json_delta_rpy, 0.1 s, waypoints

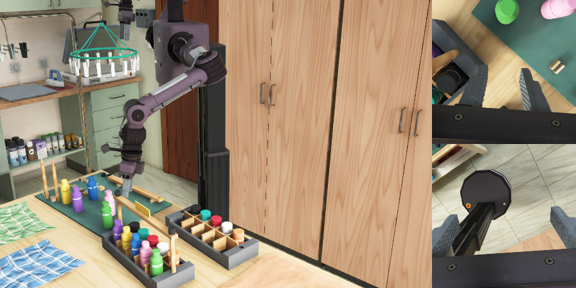R 223 -282 566, 12 6 -99, 2 -100 -6, 110. L 400 513 150, 15 -8 -99, -46 -89 0, 38. Base. Camera 637 1920 827, -35 -87 -34, -93 37 0

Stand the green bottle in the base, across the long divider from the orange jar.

{"right": {"position": {"x": -0.6, "y": -0.3, "z": 0.0}, "rotation": {"roll": 0.1, "pitch": 0.0, "yaw": 0.0}}, "left": {"position": {"x": 66.5, "y": -32.9, "z": -9.2}, "rotation": {"roll": 0.4, "pitch": -0.3, "yaw": 1.0}}, "base": {"forward": -0.1, "left": 0.0, "turn_left": 0.0}}
